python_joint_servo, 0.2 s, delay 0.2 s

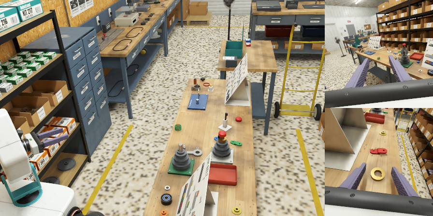R joints 142 140 -92 63 -82 89 -78, 169 -744 46, 85 4 -53, 4 -100 0, 77. L joints -32 113 37 133 -7 -16 -66, 516 126 352, 76 -64 -9, -64 -77 -1, 60. Torso joints 361. Base. Camera -552 -700 1203, 83 23 -51, 24 -97 -7
right.servo_j([2.471, 2.440, -1.608, 1.103, -1.434, 1.547, -1.367])
right.gripper.move(0.077)
left.servo_j([-0.556, 1.973, 0.638, 2.329, -0.115, -0.283, -1.145])
left.gripper.move(0.060)
torso.move(0.361)
base.move(0.000, 0.000, 0.000)

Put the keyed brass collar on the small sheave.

right.servo_j([2.492, 2.445, -1.647, 1.101, -1.444, 1.515, -1.377])
